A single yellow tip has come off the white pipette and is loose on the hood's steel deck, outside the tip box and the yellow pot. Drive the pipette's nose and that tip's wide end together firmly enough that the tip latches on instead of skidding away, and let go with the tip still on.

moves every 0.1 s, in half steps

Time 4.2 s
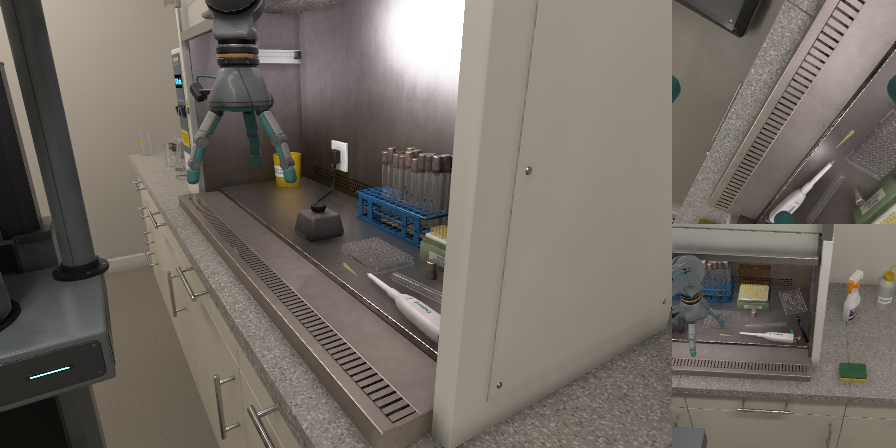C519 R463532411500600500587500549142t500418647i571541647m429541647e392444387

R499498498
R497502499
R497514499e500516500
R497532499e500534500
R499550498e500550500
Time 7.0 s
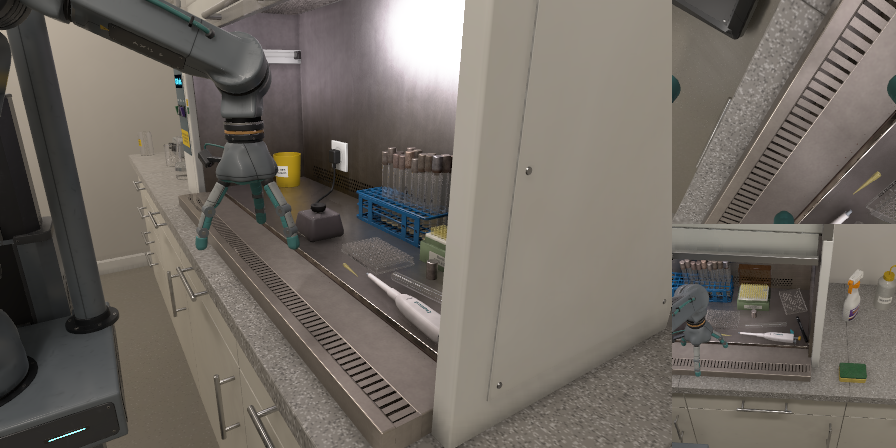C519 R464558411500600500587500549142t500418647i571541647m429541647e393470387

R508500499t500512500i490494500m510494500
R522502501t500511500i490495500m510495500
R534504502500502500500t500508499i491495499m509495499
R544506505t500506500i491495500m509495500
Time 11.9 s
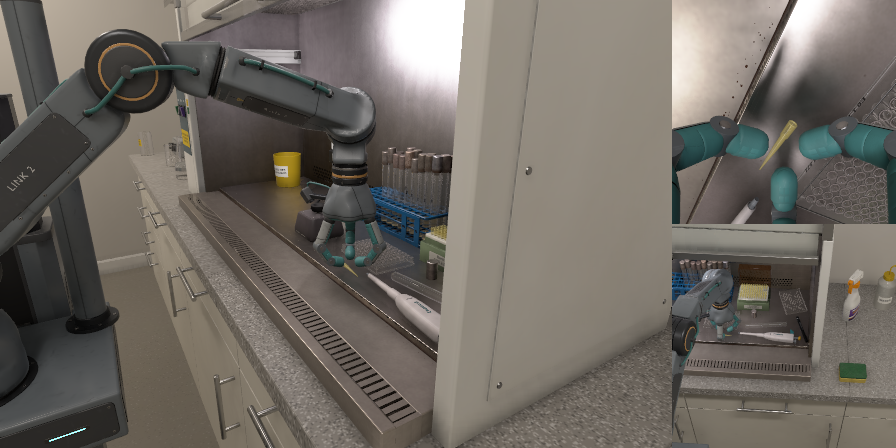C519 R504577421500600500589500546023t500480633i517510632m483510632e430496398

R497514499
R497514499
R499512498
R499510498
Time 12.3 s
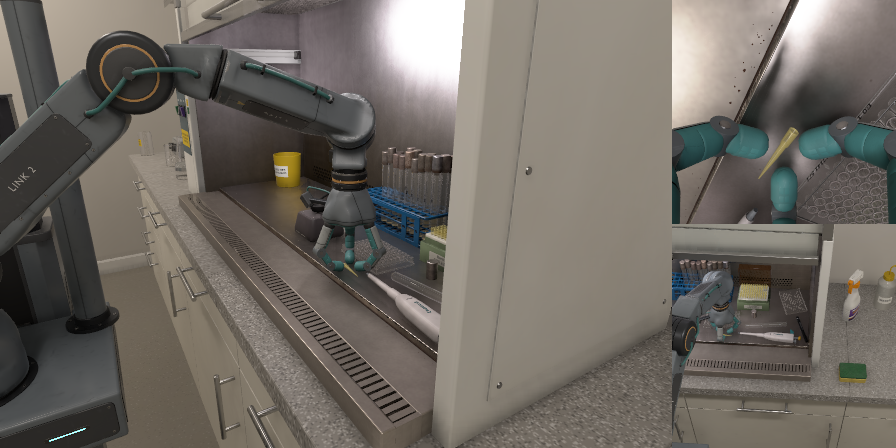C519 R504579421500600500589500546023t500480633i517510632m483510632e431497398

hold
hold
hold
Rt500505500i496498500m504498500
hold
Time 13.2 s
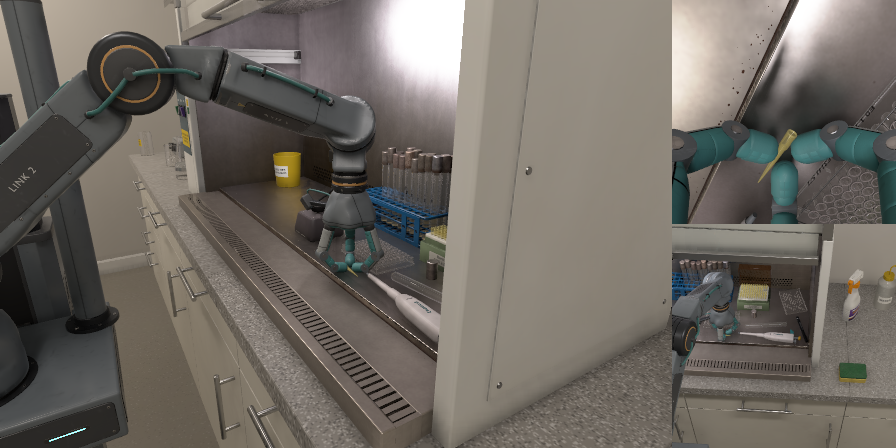C519 R504580421500600500589500546010t500487632i511507632m489507632e431497398

Rt500504501i496497501m503497501
Rt500502500i496497500m504497500
Rt500498500i496497500m504497500
Ri495496499m505497499
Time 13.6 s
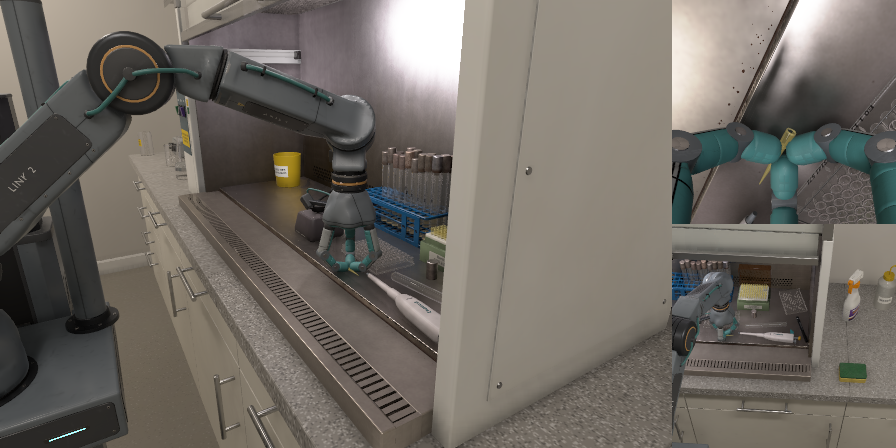C519 R504580421500600500589500546004t500489633i508506633m493504633e431497398

Rt500501499i499498499m501499499
Rt500505498i497498497m503499497
Rt500506497i496497496m504498496
hold
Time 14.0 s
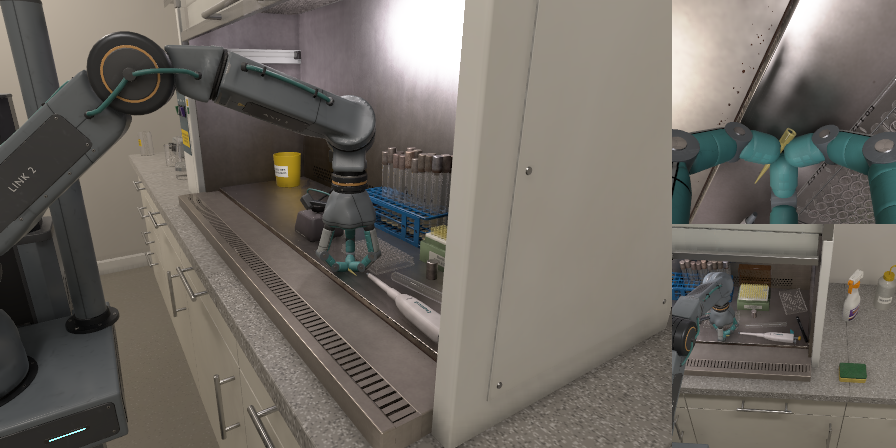C519 R504580421500600500589500546002t500489633i507505632m494504632e431497398

hold
hold
hold
R499498498500504500500
R499492498499524498500
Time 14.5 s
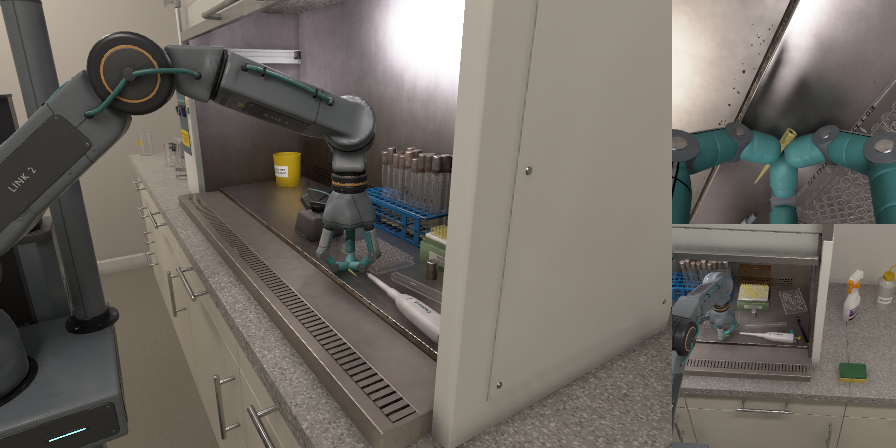C519 R504580421500600500589500546002t500489632i507505632m494503632e431497398

R499488498499550498500
R498482501497578499500
R498480501497596499500
R498480501498612496500
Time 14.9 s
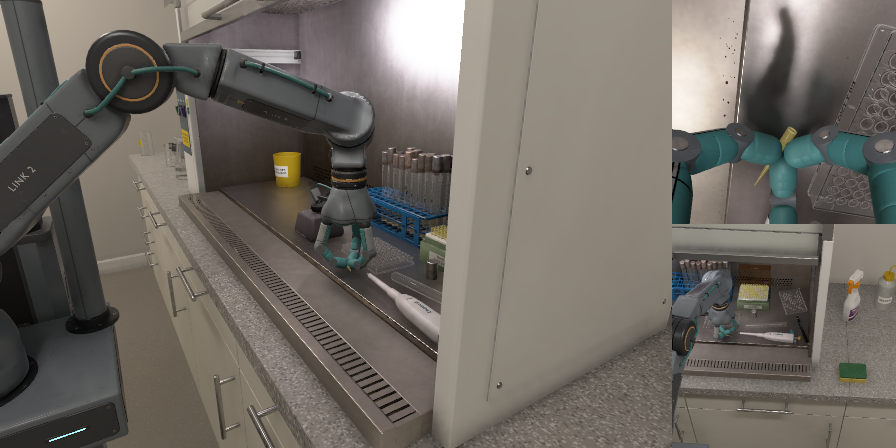C519 R504578421500600499599500512001t500489632i507505632m494503632e430496399

R499480498498622495500
R499480498498630495500
R499478498498636495500
R499480498499640494500
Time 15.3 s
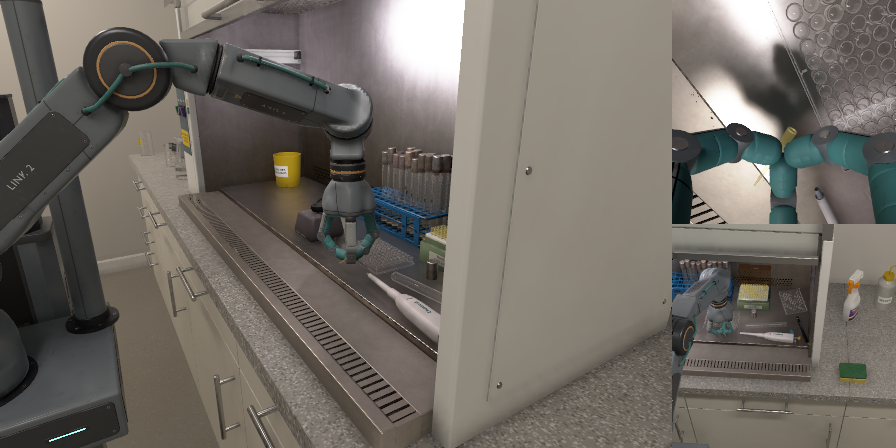C519 R504575421502600497584497446001t500489632i507505632m494503632e429495399

R499480494499644492500
R504484485500644491500
R510488478500644491500
R511498475500640491500
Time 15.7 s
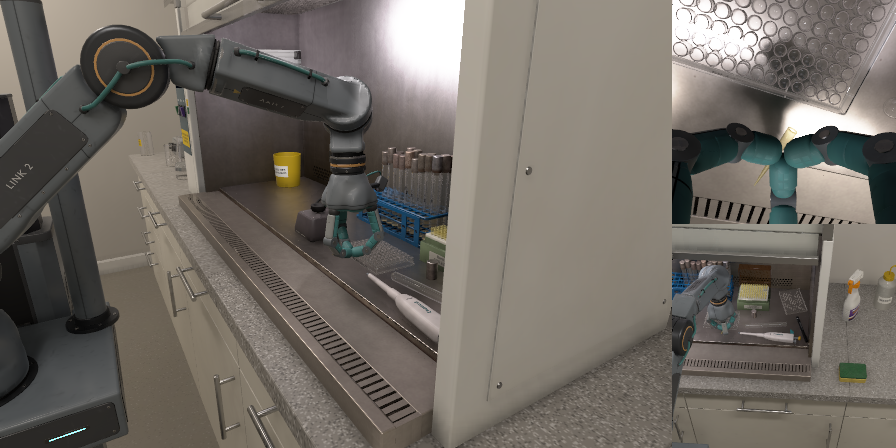C519 R505573420503600495520495402001t500489632i507505632m494503632e429495399

R508506479500636489500
R505514487500630489500
R501514493501622488500
R499514498502612490500
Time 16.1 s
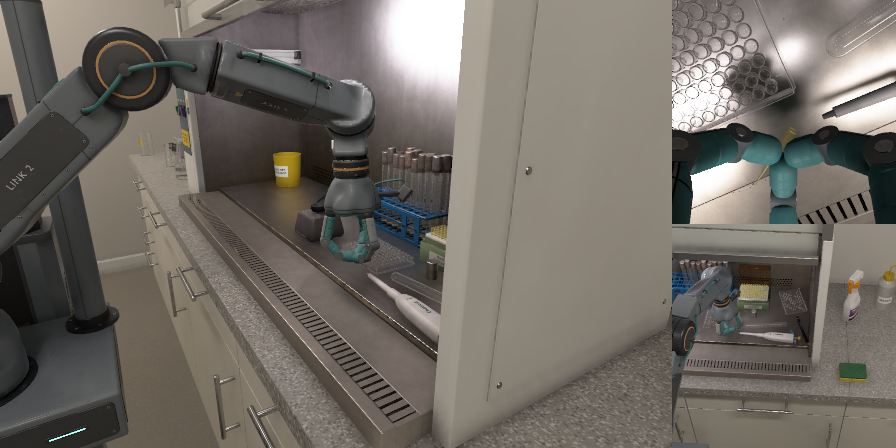C519 R506575417504600493449496414001t500489632i507505632m494503632e430496398

R499512498502598490500
R497508499501570493500
R499506498500542496500
R499502498499520498500
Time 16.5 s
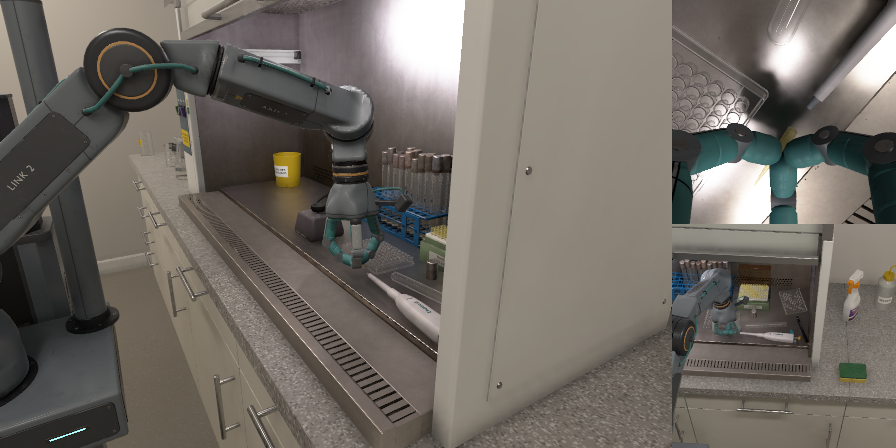C519 R506576417505600492417499445001t500489632i507505632m494503632e430496399

hold
hold
R497498499
hold
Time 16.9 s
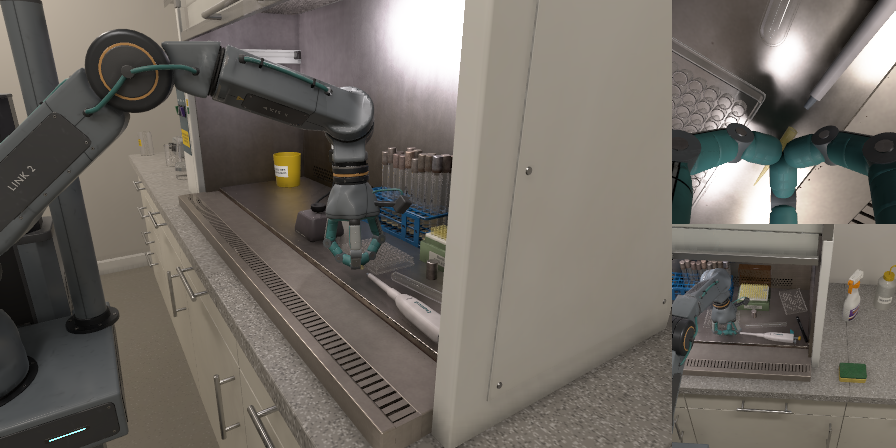C519 R506577417505599491415499448001t500490632i507505632m494503632e430496399

hold
R500500496502502499500
R503502492502506499500
R506504489503510501500
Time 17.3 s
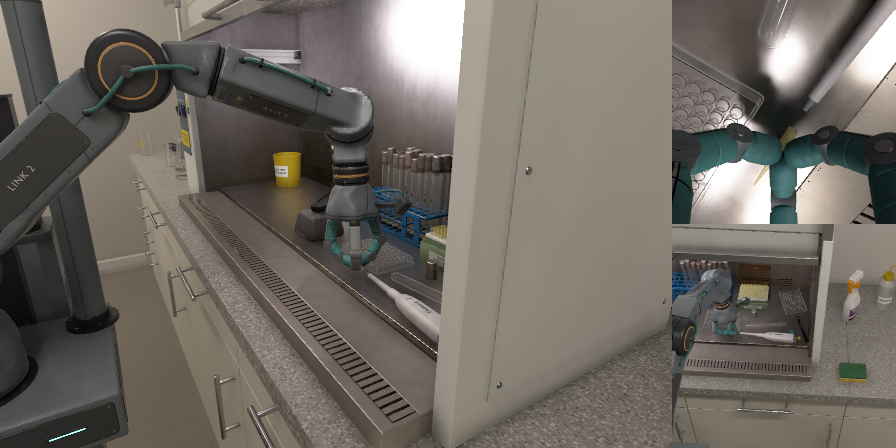C519 R506577417505600492414500449001t500490632i507505632m494503632e430496399

R507504486503512501500
R507502486
R506500489
R503498492
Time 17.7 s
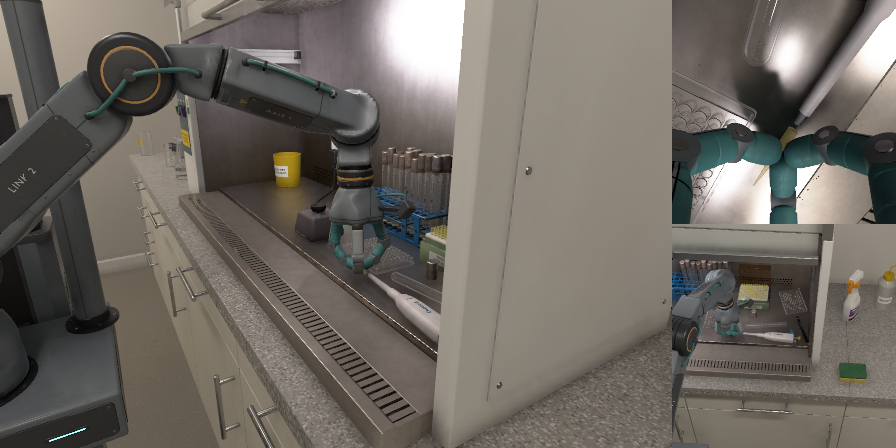C519 R508578415504600492412500453001t500490632i507505632m494503632e431497398

R503498492
R502498490
R502498490
R502498486
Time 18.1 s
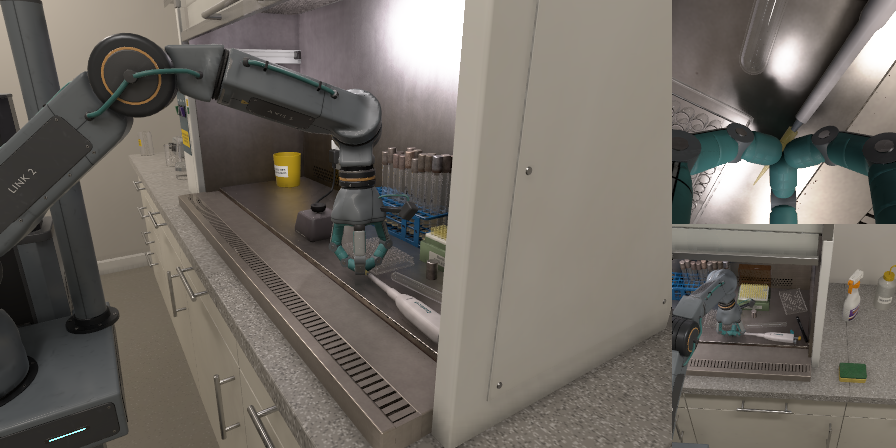C519 R508578414504600492412500453001t500490632i506505632m494503632e432497397

R505498482
R506498480
R506498480
R504498485
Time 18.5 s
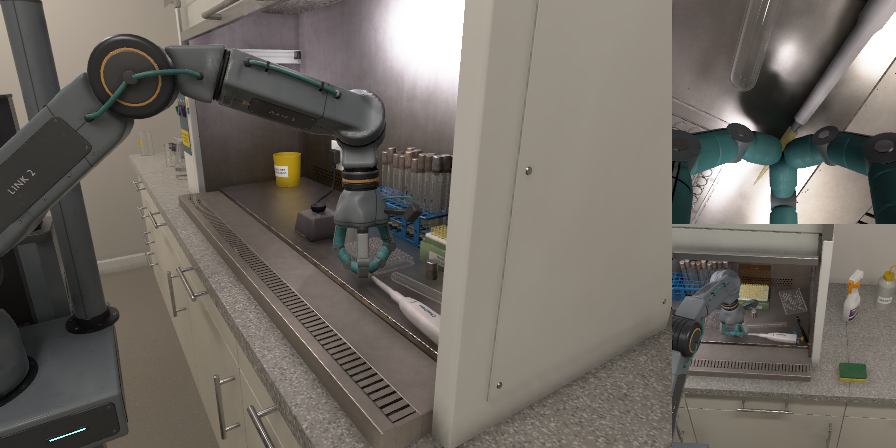C519 R510578411504600492412500453001t500490632i506505632m494503632e433498396

hold
hold
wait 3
Rt500501499i499498498m501500498
Rt500496500i505501500m495503500
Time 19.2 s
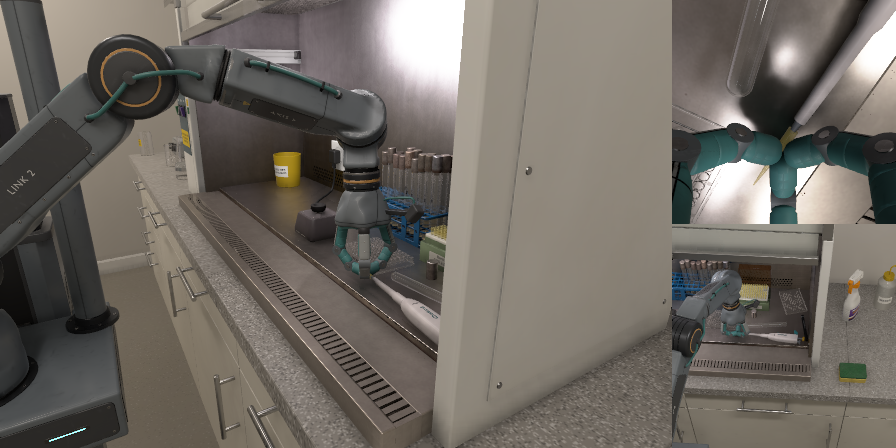C519 R510578410504600492412500453001t500490632i506505632m494503632e433498395

Rt500492501i509504501m491506501
Rt500491501i510504501m490506501
Rt500495501m493504501
Rt500498500m497502500
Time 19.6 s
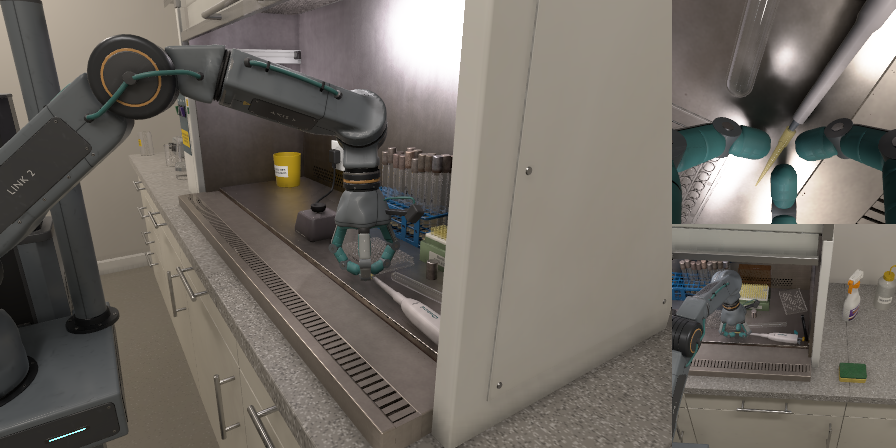C519 R510578410504600492412500453020t500481633i515509633m484509633e433498395

hold
hold
R499488498
R499476498
R499454498
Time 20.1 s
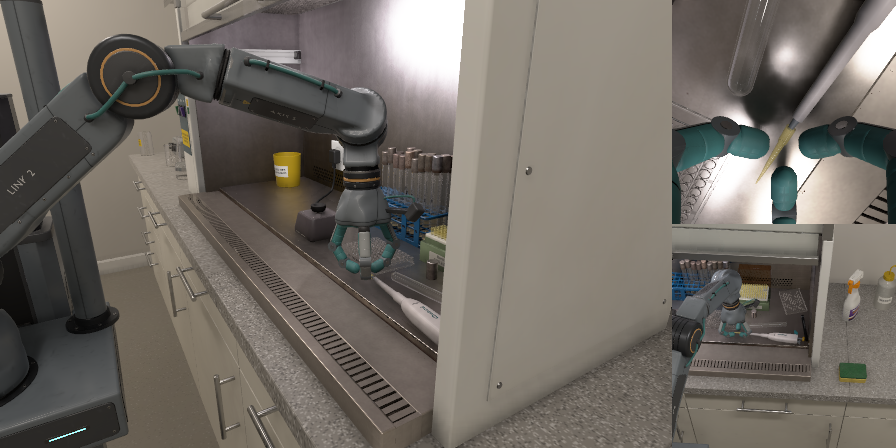C519 R510576410504600492412500453022t500481633i517510633m484510633e433498395

R499436498
R497436499
R497446499
R498466501
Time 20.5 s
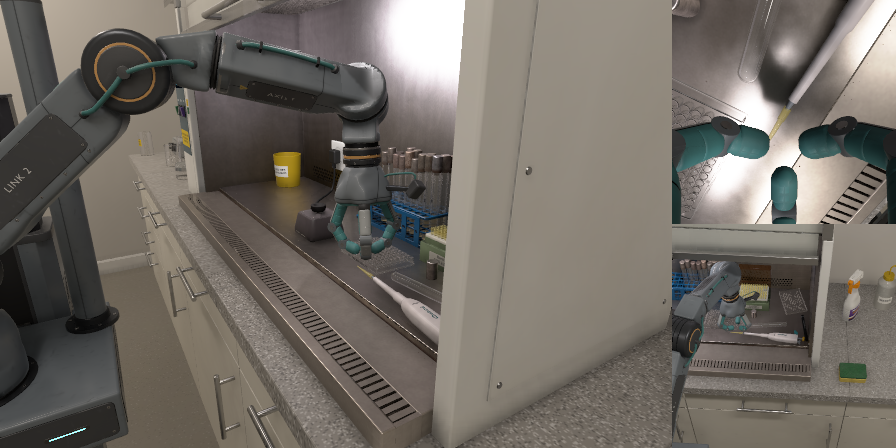C519 R510567410504600492412500453022t500481633i517510633m484510633e431496395

hold
hold
hold
hold
Rt500498502i501501502m498501502
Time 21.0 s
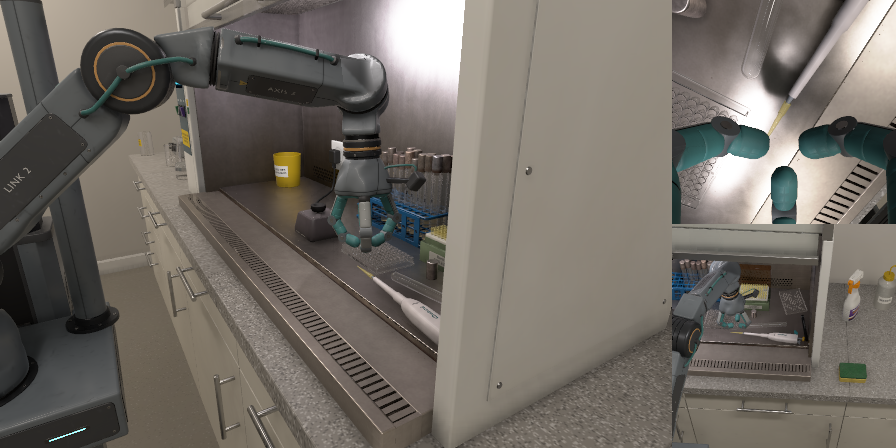C519 R510565410504600492412500453022t500481633i517510633m484510633e431496395

Rt500486510i512507510m488507510
Rt500467515i531518516m468518516
Rt500448512i544525513m456525513
Rt500454504i541524504m459524504
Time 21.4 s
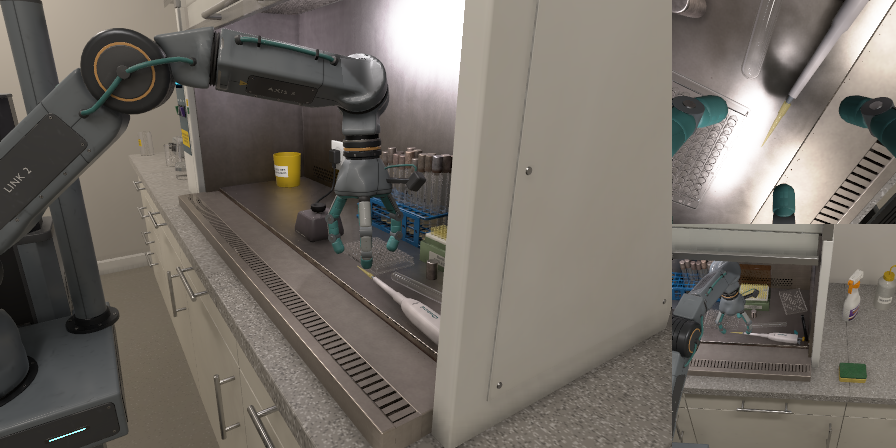C519 R510565410504600492412500453104t500439649i551530650m449530650e431496395

Rt500470498i527516498m473516498
Rt500487497i513508497
Rt500495499
hold
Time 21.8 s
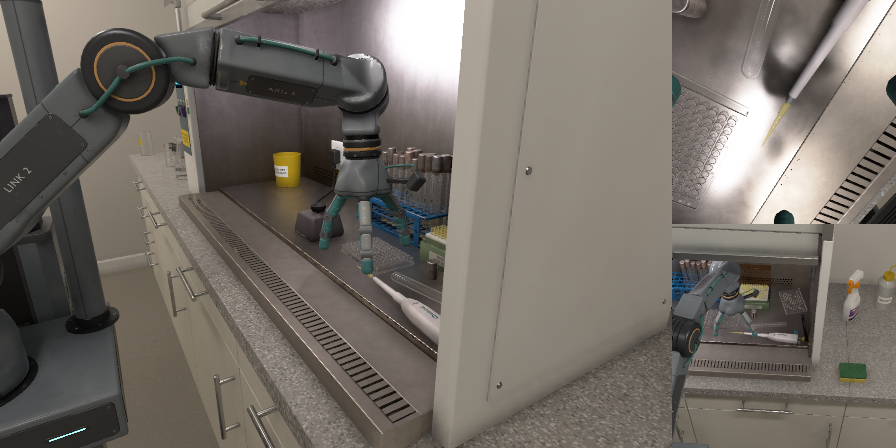C519 R510565410504600492412500453142t500418646i570541647m430541647e431496395

hold
R500498491t500511501i491495500m509495500
R503498483502502499500t500513500i490494500m510494500
R510498469i491495499m509495499
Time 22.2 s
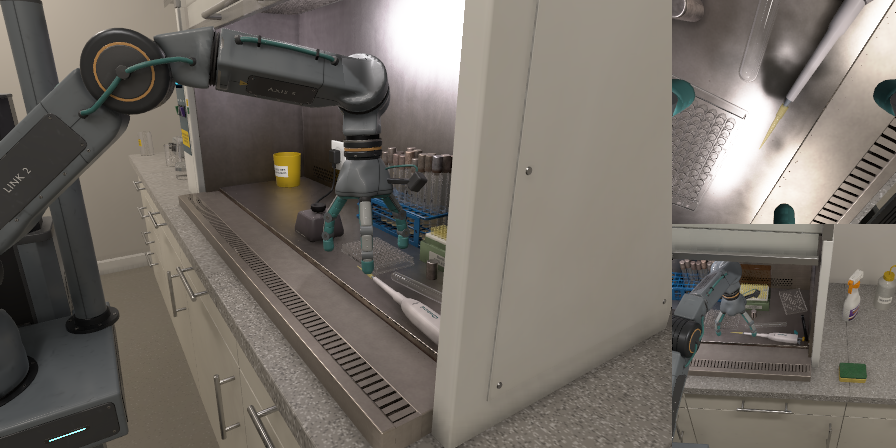C519 R510565409504600493411500454126t500429647i562536647m438536647e431496395

R517498455504502500500t500507499i492495499m508495499
R522498442504502500500t500505500i491494500m509495500
R525498434504502500500t500505500i490494500m510494500
R525498429504502500500t500506500i490494500m510494500
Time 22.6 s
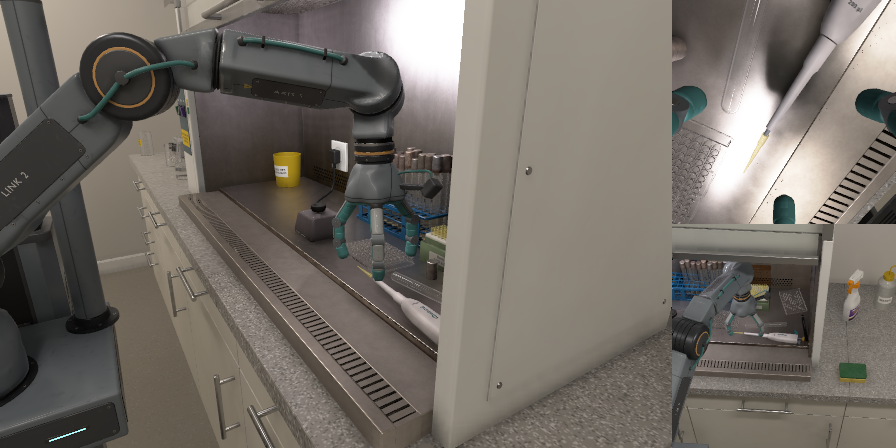C519 R514565400503600495411501455106t500436647i551529647m449530647e434498390

R525498429504502500500t500507500i490494500m510494500
R525498429504502500500t500508500i490494500m510494500
R525500429504502500500t500508500i490494500m510494500
R526502431504502500500t500508500i491495500m509495500
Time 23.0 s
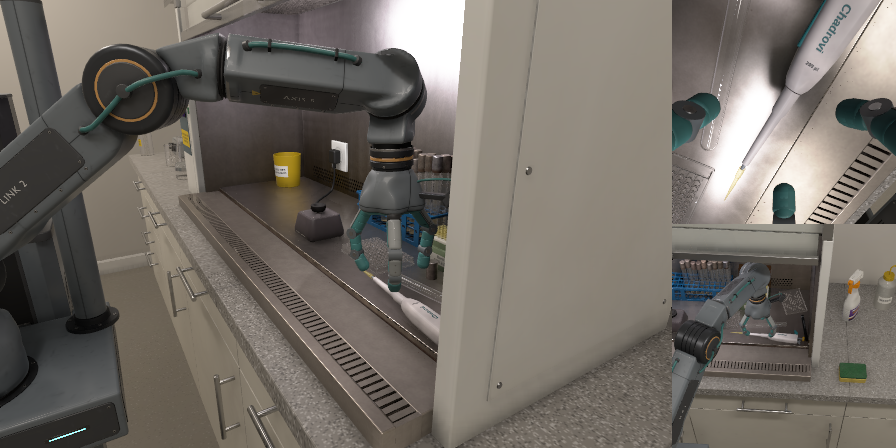C519 R519565389503600498410502456081t500446647i540523647m460523647e438501384

R525504434504504500500t500508500i496498500m504497500
R522508442504504500500t500508500i496498500m504498500
R519512450t500511500
R516516458504502498500t500502499i494497499m506497499
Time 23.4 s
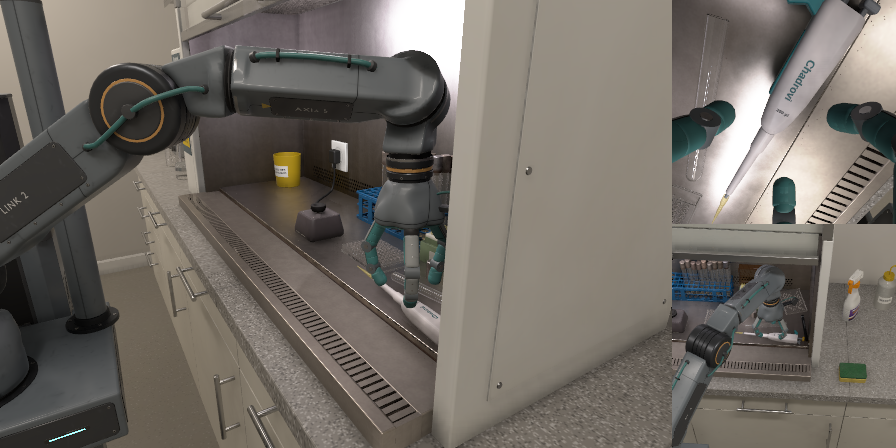C519 R523567380503600500410502457067t500457647i535520647m465520647e442507379

R513518461t500504500i499499500m501499500
R511516466t500503499i497498499m503498499
R509512472502500499500t500508499i494496499m506496499
R505510478t500502500i501501500m498501500
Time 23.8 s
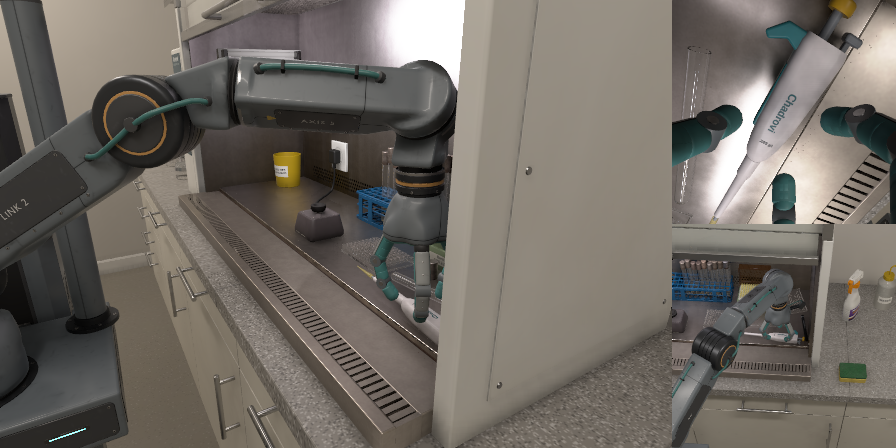C519 R525570375503600501409503458056t500461646i530517646m470517646e444510376

R504506485
R501502493
hold
hold
hold
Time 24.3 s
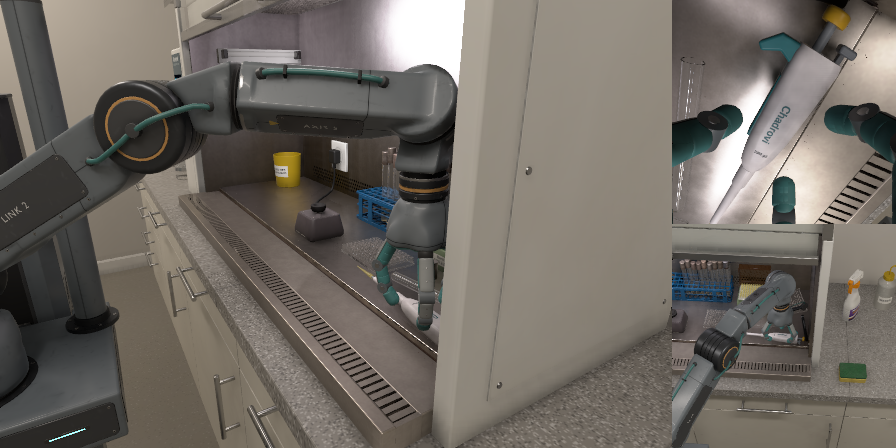C519 R526571374503600501409504458063t500460646i534520646m465520646e445511375

R497504499
R499510498
R500518500
R500522500
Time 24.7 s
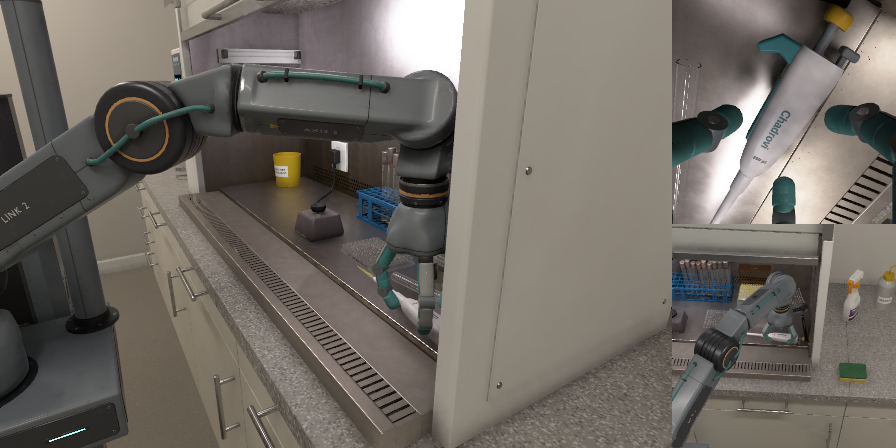C519 R526573374503600501409503458063t500460646i534520646m465520646e445511375

R500520500
R498516501
R498510501501500497500
hold
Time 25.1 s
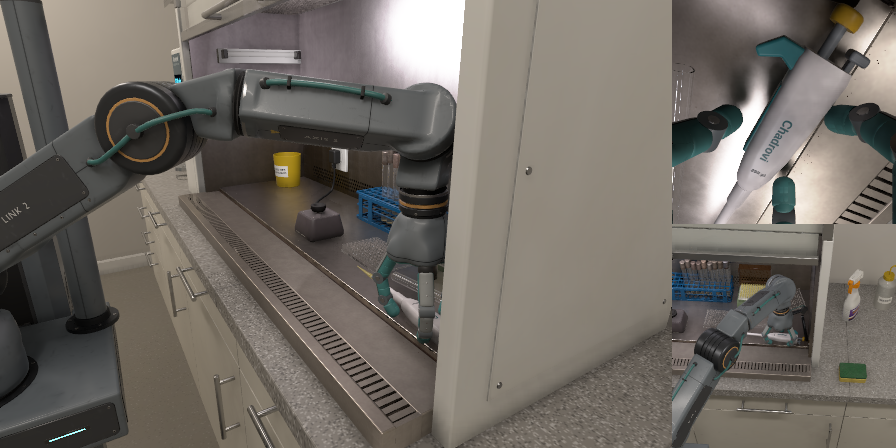C519 R526576374504600502409504458063t500460646i534520646m465520646e445511375

hold
R499498498500500500500t500506500i495497500m505497500
Rt500512500i490494500m510494500
Rt500512500i490494500m510494500
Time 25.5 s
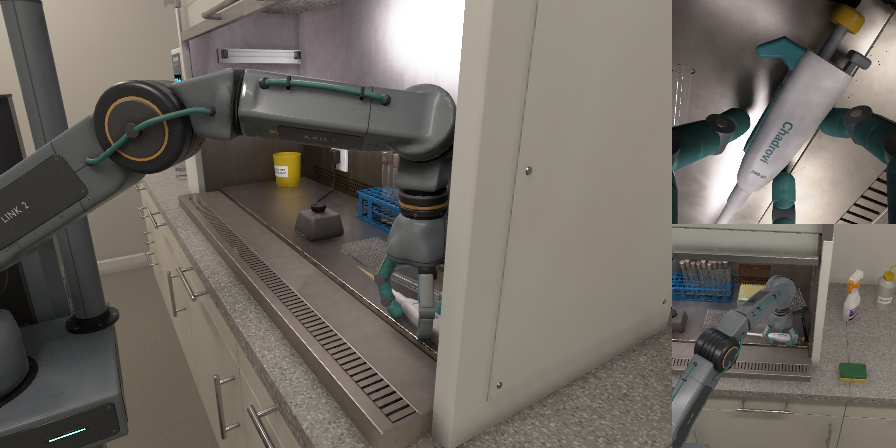C519 R526576374504600502409504458049t500468647i528516646m471516646e445511375

Rt500512500i490494500m510494500
Rt500509500i490494500m510494500
Rt500501500i499499500m503499500
Rt500512494i487491493m512492493
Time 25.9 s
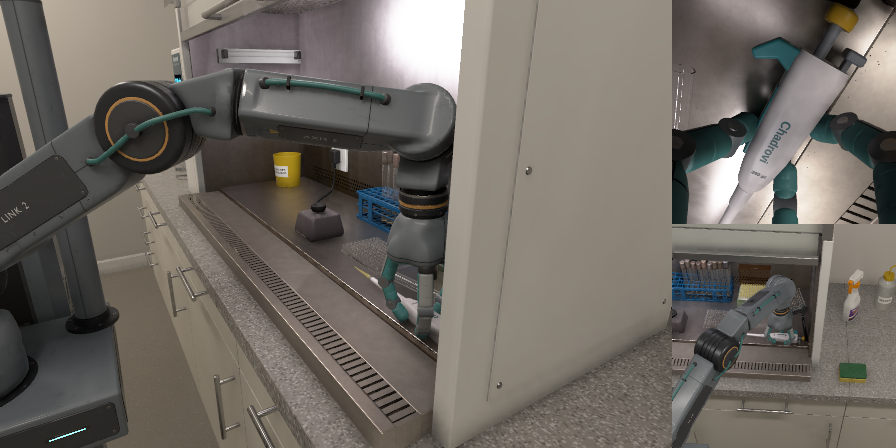C519 R526575374504600502409504458038t500472648i522515647m478514647e445511375

Rt500523488i476483484m524484484
Rt500531483i468479476m530480477
Ri476480482m523481483
Rt500533482i486479488m515480488
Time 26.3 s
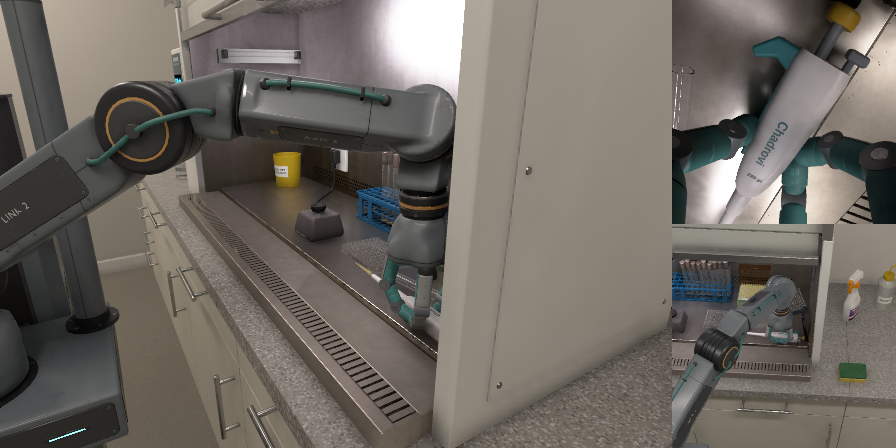C519 R526576374504600502409504458020t500474646i505513640m493513640e445511375

Rt500531483i492478491m509479490
Ri493477490m509478490
hold
Ri494477490m508477489
